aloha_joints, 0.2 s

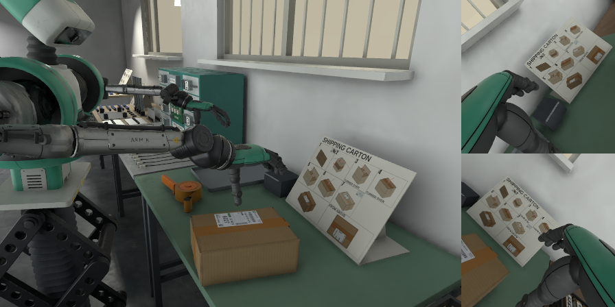R joints 10 96 -17 124 67 -17 26, 489 -272 291, 39 18 -90, 82 39 43, 96, tips 15 -12 123, 21 106 124, 4 107 125, -13 107 122, -28 102 104. L joints -7 83 5 124 66 -29 18, 492 267 288, 38 -18 -91, -83 38 -42, 96, tips 15 12 123, 21 -101 126, 3 -106 125, -13 -107 122, -28 -104 102. Torso joints 322. Base. Camera 281 -880 574, 23 92 -31, 97 -23 1
[-0.124, 1.446, 0.094, 2.171, 1.155, -0.513, 0.312, 1.00, 0.015, 0.012, 0.123, 0.021, -0.101, 0.126, 0.003, -0.106, 0.125, -0.013, -0.107, 0.122, -0.028, -0.104, 0.102, 0.176, 1.683, -0.299, 2.172, 1.162, -0.304, 0.446, 1.00, 0.015, -0.012, 0.123, 0.021, 0.106, 0.124, 0.004, 0.107, 0.125, -0.013, 0.107, 0.122, -0.028, 0.102, 0.104, 0.322, 0.000, 0.000, 0.000]

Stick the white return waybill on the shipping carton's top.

[-0.125, 1.445, 0.095, 2.171, 1.156, -0.513, 0.311, 1.00, 0.015, 0.012, 0.123, 0.021, -0.106, 0.124, 0.004, -0.107, 0.125, -0.013, -0.107, 0.122, -0.028, -0.105, 0.102, 0.175, 1.681, -0.297, 2.171, 1.164, -0.307, 0.443, 1.00, 0.016, -0.012, 0.124, 0.021, 0.105, 0.124, 0.004, 0.106, 0.125, -0.013, 0.106, 0.121, -0.028, 0.105, 0.102, 0.322, 0.000, 0.000, 0.000]
